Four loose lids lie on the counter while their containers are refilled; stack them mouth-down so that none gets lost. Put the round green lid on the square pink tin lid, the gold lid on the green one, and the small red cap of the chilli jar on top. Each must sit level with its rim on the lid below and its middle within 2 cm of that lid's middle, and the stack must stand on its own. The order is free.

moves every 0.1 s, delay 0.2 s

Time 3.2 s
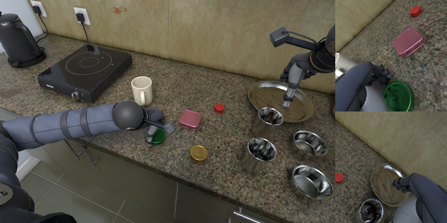C546 R579580346500600500538500592096t515488623i521606624m504606625r487607622l472604602e613571268 L489629349501600502462502408086t515504624i521403625m504403625r488402622l472402606e399589313

hold
hold
hold
hold
L500499499499499500500
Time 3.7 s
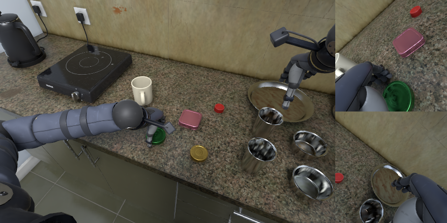C546 R579580346500600500538500592096t515488623i521606624m504606625r487607622l472604602e613571268 L489629349500600501461501408086t515504624i521403625m504402625r488402622l472402606e399588313

hold
L500499500m500501500
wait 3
Lt500491500i500508500m500508500r500508500l501504502
Lt500487500i500512500m500512500r500512500l501507503
Lt500487500i500511500m500512500r500512500l500508503
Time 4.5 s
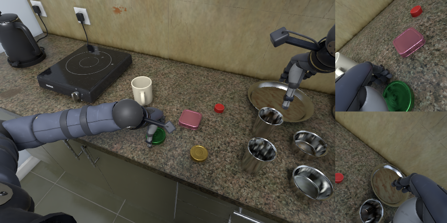C546 R579580346500600500538500592096t515488623i521606624m504606625r487607622l472604602e613571268 L489629348500600500462500407085t515504624i521403625m504403625r488402622l472402606e399588313

Lt500497500i500501500m500501500r500506500l500507502
Lt500493500i500502500m500498499
Lt500487500i500506500m500500499l500502500
L500496500i500507500m500502500
L500490500t501486499i500511500m500505500r500502500l500503500
